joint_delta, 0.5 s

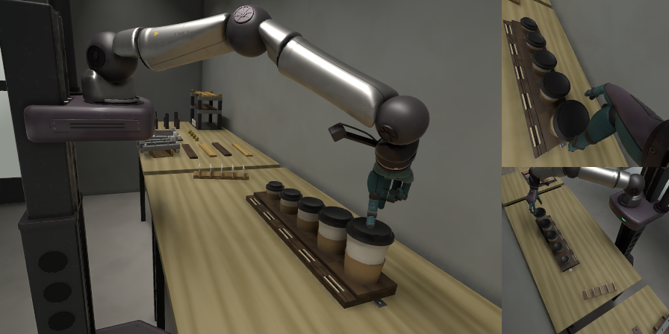R joints 39 78 -35 42 -106 -79 67, 553 -423 183, 0 0 -100, 78 63 0, 96, tips 15 -10 124, 24 103 125, 6 104 125, -10 41 66, -22 39 59. Torso joints 876. Base. Camera 68 -852 448, 39 87 -30, 92 -39 7

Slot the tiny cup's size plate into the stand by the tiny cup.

R498490497504498493505500t500500500i500500500m500500500r500500500l500500500 B500500500
